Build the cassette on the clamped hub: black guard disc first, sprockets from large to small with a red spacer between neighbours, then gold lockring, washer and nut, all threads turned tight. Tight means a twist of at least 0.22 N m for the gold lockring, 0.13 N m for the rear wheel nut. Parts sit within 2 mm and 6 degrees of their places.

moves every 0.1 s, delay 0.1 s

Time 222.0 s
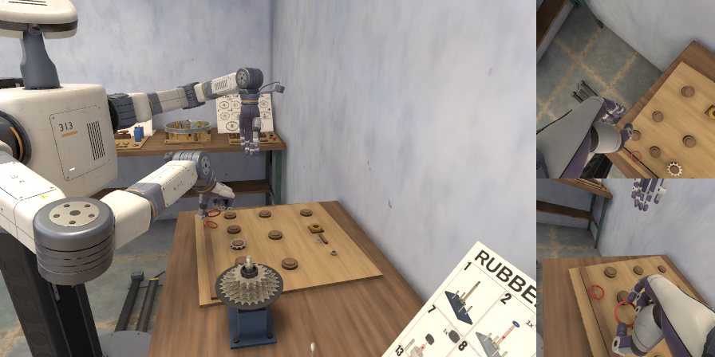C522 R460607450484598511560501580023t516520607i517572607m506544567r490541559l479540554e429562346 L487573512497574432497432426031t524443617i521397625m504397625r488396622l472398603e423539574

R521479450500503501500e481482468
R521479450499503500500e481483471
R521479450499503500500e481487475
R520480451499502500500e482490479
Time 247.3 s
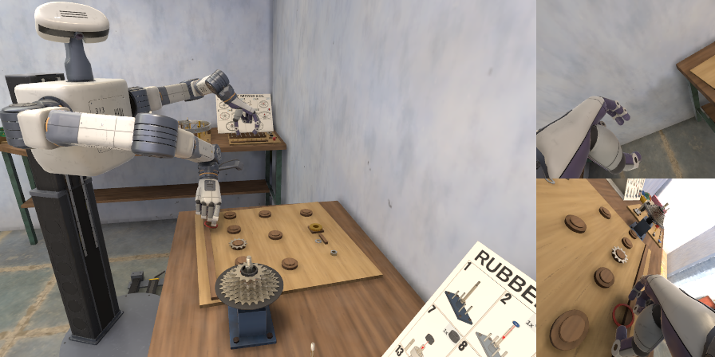C522 R455627474489599494523497403030t516516607i516578607m506544574r490540566l479539559e434546430 L478573569501600499405501469055t515488624i524418625m507418625r490460566l479461559e411539633

R498506499
R499503500
hold
hold
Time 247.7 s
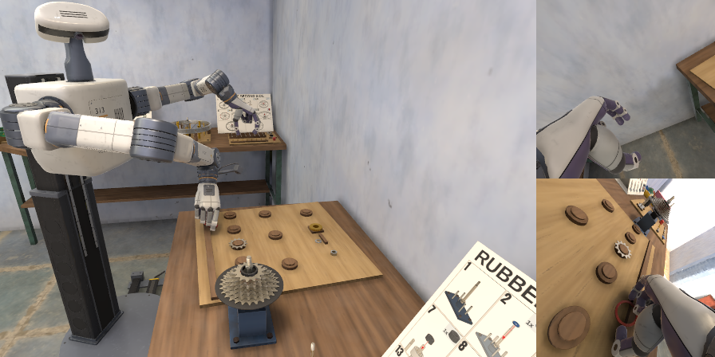C522 R454630474488599496523499403030t516516607i516578607m506544574r490540566l479539559e433548429 L478573569501600499405501469055t515488624i524418625m507418625r490460566l479461559e411539633

Rt501505500i501495501
hold
hold
Rt500499499i500499499
Rt500501499i500497498m500500499r500500499l500500499
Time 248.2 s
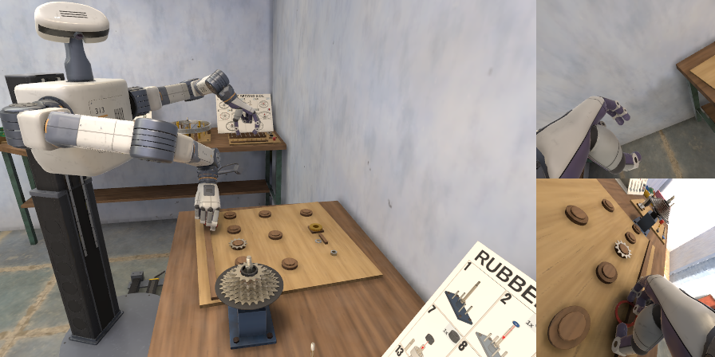C522 R454630474488599496523499403024t516520607i517574608m506544574r490540566l479539559e433548429 L478573569501600499405501469055t515488624i524418625m507418625r490460566l479461559e411539633

Rm500500497r500500497l501500497
Rt500503500
R500499500i500498500m500500497r500500497
R500498500m500500497r500500497l500501498
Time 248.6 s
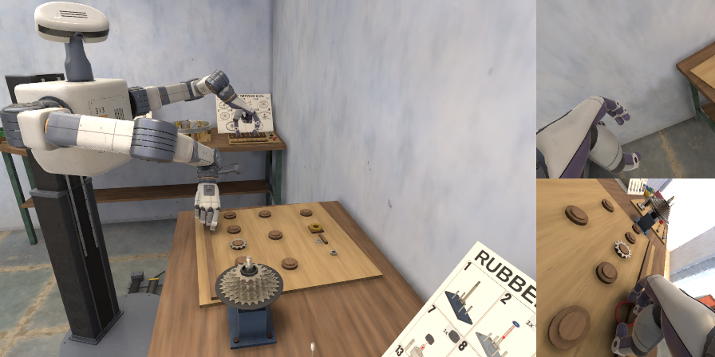C522 R454630474488599496523499403023t516520606i517573607m506544572r490540563l479539557e433548429 L478573569501600499405501469055t515488624i524418625m507418625r490460566l479461559e411539633

R500496500t500503499i500497500m500500497
R500493500t500504499m500500497r500501498l500501498
R500487500m500500497r500501498
R500483500l500501499
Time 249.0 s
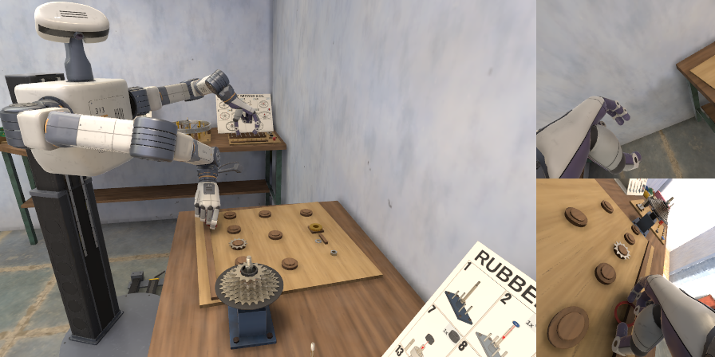C522 R454628474488599496523499403023t516520606i517573608m506544568r490540561l479540555e433547429 L478573569501600499405501469055t515488624i524418625m507418625r490460566l479461559e411539633

R500487500i501496499r500501499
hold
hold
hold
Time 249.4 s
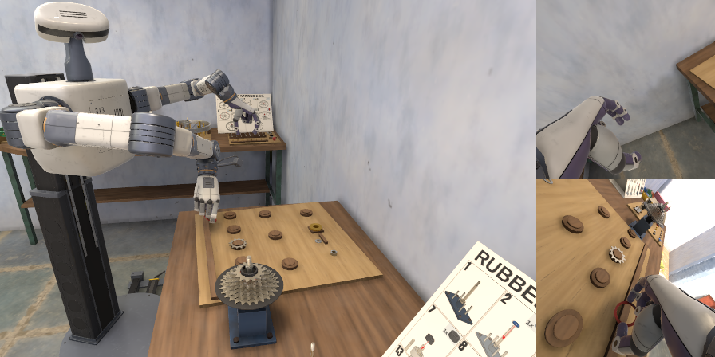C522 R454623474488599496523499403023t516521606i517573608m506544566r490541559l478541554e433544428 L478573569501600499405501469055t515488624i524418625m507418625r490460566l479461559e411539633

R503496491502496498500
R507490480503492496500
R512484469504490495500e490477464
R514481463504490495500
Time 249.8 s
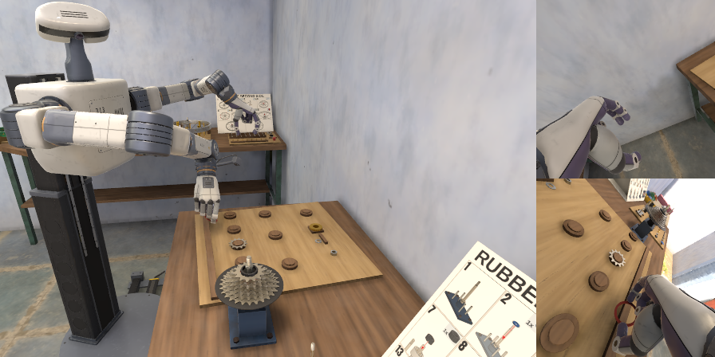C522 R455622470490600498528501404023t516521607i517573608m506544566r490542559l478541554e432542423 L478573569501600499405501469055t515488624i524418625m507418625r490460566l479461559e411539633

R516479458504490495500
R517478455504490495500
R519475452504490495500
R519475452504490495500 L500499500
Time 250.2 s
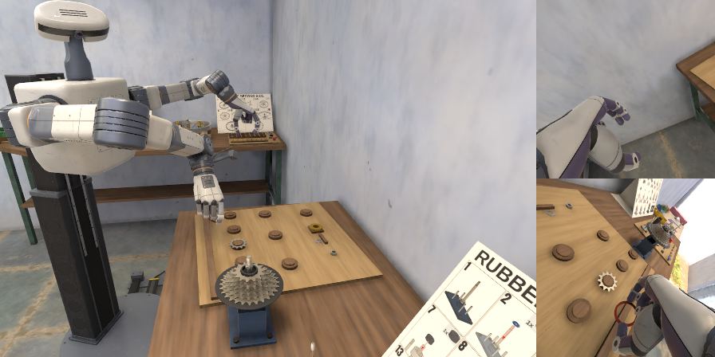C522 R461614454497600502542503409023t516521607i517573608m506544566r490542559l478541554e424533405 L478573569501600499405501469055t515488624i524418625m507418625r490460566l479461559e411538633

R519476452504490494500e463483455
R519476452504490494500e461486458
R518476453504490494500e459490461
R519475452504490495500
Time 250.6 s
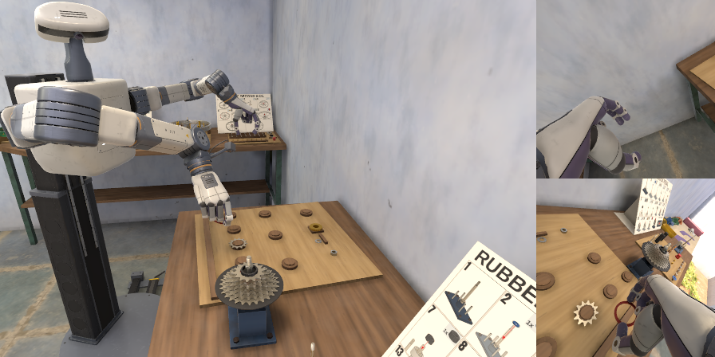C522 R468604435504600508554505416023t516521607i517573608m506544566r490542559l478541554e410526387 L478573569501600499405501469055t515488624i524418625m507418625r490460566l479461559e411539633

R519476452504490495500
R519475452504490494500
R519476452504490494500e464501477
R519477451504490494500e467501481
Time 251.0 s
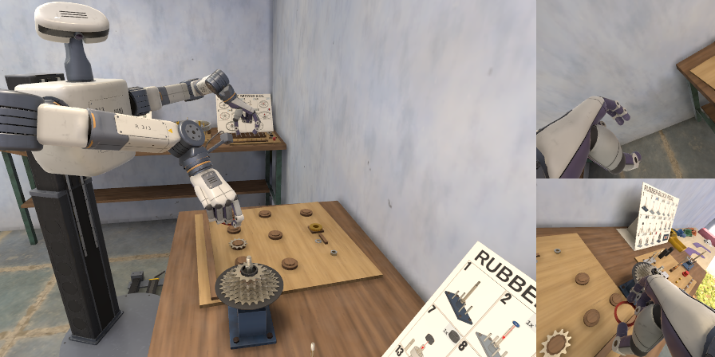C522 R476594416509598515566505425023t516521607i517573608m506544566r490542559l478541554e393526375 L478573569501600499405501469055t515488624i524418625m507418625r490460566l479461559e411539633

R519480451504490495500
R519484450504490495500
R520491448504490494500
R520498450504490494500
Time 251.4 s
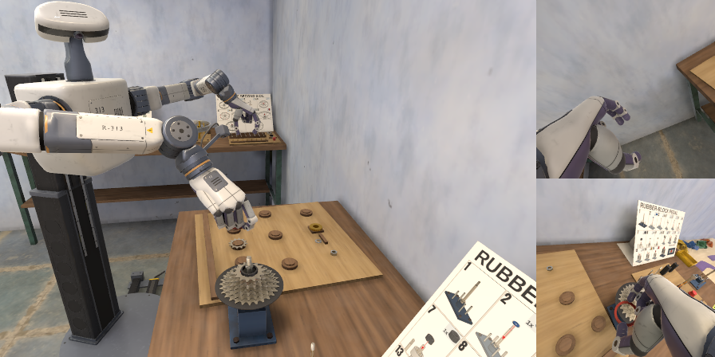C522 R483586397514597522576504435023t516521607i517573608m506544566r490542559l478541554e382527369 L478573569501600499405501469055t515488624i524418625m507418625r490460566l479461559e411539633

R516510457504490494500
R512521470504490494500
R506527483504490495500e499513498
R503526493503491495500
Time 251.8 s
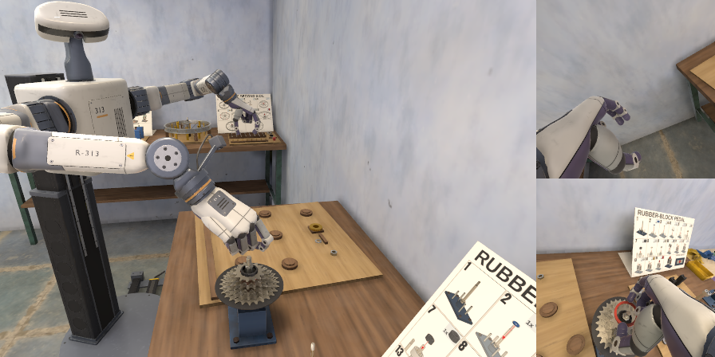C522 R489589380518594529585501447023t516521607i517573608m506544566r490542559l478541554e378533366 L478573569501600499405501469055t515488624i524418625m507418625r490460566l479461559e411539633

R500521498502494496500
R499516500
R500509500
hold
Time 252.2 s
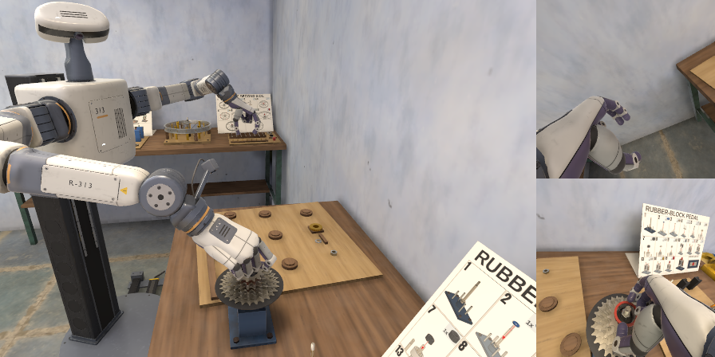C522 R490597378519592534589498454023t516521607i517573608m506544566r490542559l478541554e378537366 L478573569501600499405501469055t515488624i524418625m507418625r490460566l479461559e411539633

hold
hold
R500501501
R500502501
R500503500
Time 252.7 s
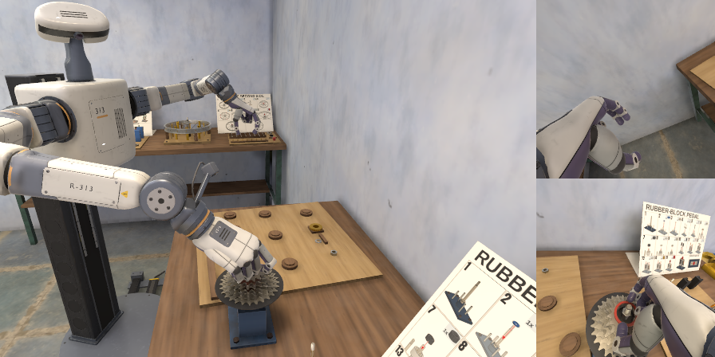C522 R490598378520592534589498454023t516521607i517573608m506544566r490542559l478541554e378537366 L478573569501600499405501469055t515488624i524418625m507418625r490460566l479461559e411539633

R500503500
R500503500
R500503500
R500502500
